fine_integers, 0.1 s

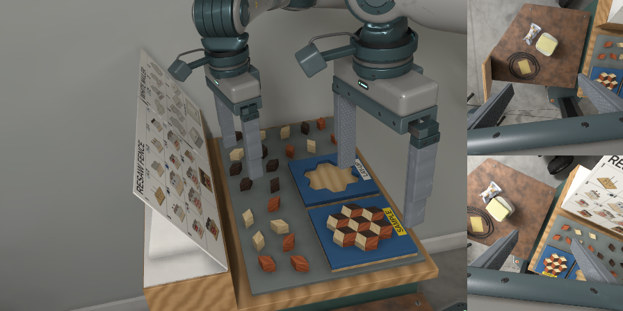R 729 -72 471, 0 0 -100, 0 -100 0, 105. L 646 201 549, 0 0 -100, 0 -100 0, 128. Base. Camera 965 610 955, -26 -79 -56, -91 39 -13
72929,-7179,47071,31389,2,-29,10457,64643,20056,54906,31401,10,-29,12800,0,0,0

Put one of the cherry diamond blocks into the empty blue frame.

71076,-9276,42517,31381,0,-44,7997,64647,20000,54917,31412,10,-33,12800,-1,4,5
